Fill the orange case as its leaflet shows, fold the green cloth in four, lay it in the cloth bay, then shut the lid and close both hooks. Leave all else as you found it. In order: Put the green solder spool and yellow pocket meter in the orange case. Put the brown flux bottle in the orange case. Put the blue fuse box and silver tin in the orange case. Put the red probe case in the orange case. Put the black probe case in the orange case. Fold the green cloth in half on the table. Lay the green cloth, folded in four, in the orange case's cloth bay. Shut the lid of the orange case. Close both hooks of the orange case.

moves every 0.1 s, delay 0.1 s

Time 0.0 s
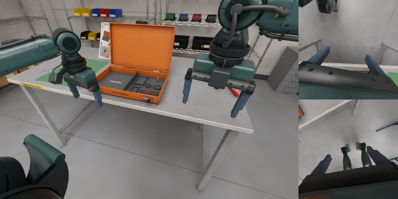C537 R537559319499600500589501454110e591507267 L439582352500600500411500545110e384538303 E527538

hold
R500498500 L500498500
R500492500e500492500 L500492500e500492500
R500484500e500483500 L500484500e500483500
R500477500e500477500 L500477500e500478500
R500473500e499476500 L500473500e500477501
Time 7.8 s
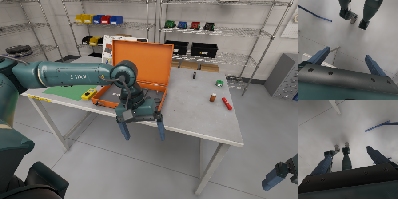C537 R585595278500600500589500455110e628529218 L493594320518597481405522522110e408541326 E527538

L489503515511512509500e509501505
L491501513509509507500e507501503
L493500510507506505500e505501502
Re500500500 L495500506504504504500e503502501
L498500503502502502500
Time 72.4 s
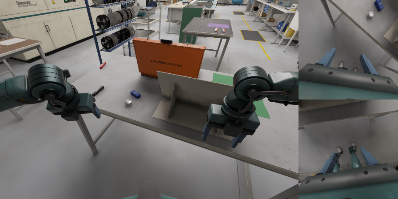C539 R553595313500600500596500471075e620529280 L442590334496592539600500509076e379550276 E500540

B528539457
B527538458
B527538458
B527537459
B527537460
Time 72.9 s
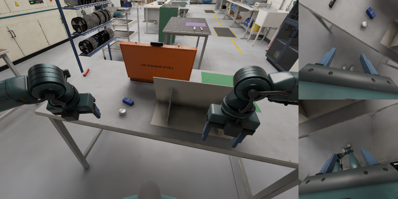C539 R553595313500600500596500471075e620529280 L442591334496592539600500509076e379550276 E500540

B526536460
B525535461
B524534463
B523533464
B522532465
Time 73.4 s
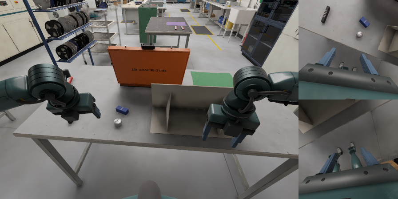C539 R553595313500600500596500471075e620529279 L442591334496592539600500509076e379550276 E500540

B522531466
B521529468
B520528469
B519527470
B519526472
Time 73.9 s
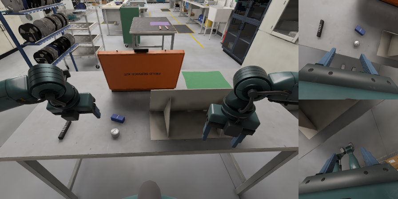C539 R553595313500600500596500471075e620529279 L442591334496592539600500509076e378550276 E500540

B517525473
B516523475
B515522476
B514520478
B513518480
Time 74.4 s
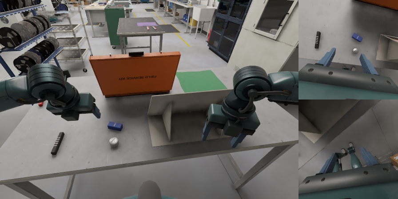C539 R553595313500600500596500471075e619529279 L442591334496592539600500509076e378550277 E500540

B512517482
B511516484
B509514485
B508512487
B507510489
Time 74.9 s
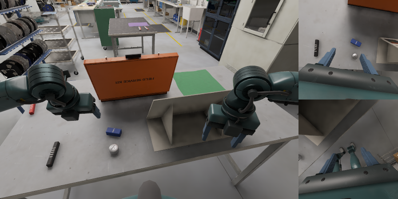C539 R553595313500600500596500471075e619529279 L442591334496592539600500509076e378550278 E500540

B506508491
B504507492
B503505494
B502503497
hold
